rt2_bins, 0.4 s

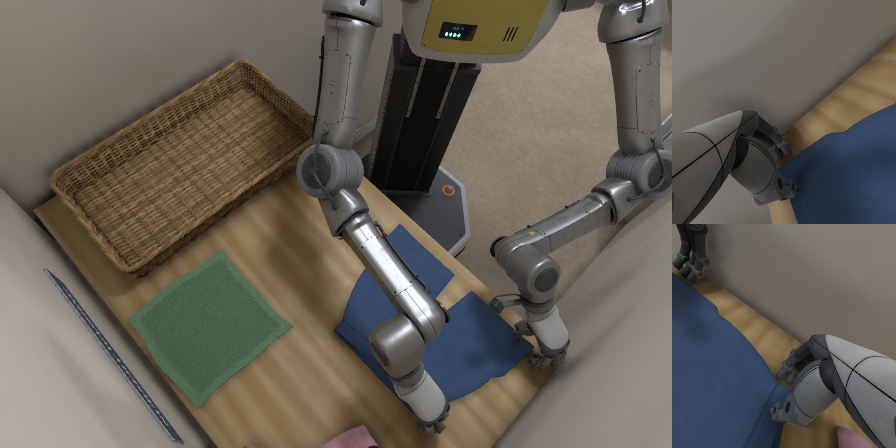R 776 -81 18, 0 0 -100, 75 66 0, 36, tips 14 25 134, 25 77 135, 6 77 135, -11 77 131. L 656 160 17, 0 0 -100, -79 -61 0, 36, tips 14 -24 134, 25 -76 136, 6 -77 136, -11 -77 131. Base. Camera 926 -310 1089, -46 4 -89, -2 100 6

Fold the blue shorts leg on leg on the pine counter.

0 125 125 128 128 128 128 199 129 132 128 128 124 128 128 123 128 128 122 128 124 125 128 128 128 128 205 129 124 128 128 134 128 128 134 128 128 134 128 128 128 128
